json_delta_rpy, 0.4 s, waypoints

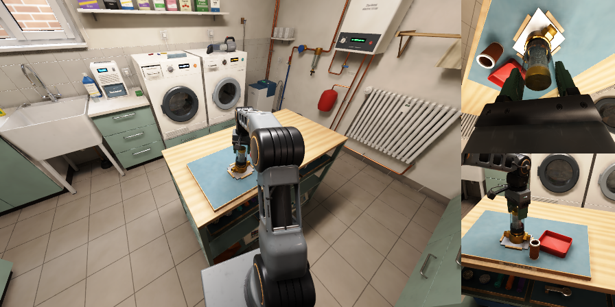R 565 -97 168, 0 0 -100, 41 91 0, 57. Camera 20 140 656, 72 -24 -66, -31 -95 0

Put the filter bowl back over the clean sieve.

{"arm": {"position": {"x": -0.3, "y": 0.1, "z": -5.7}, "grip": 0.51}}
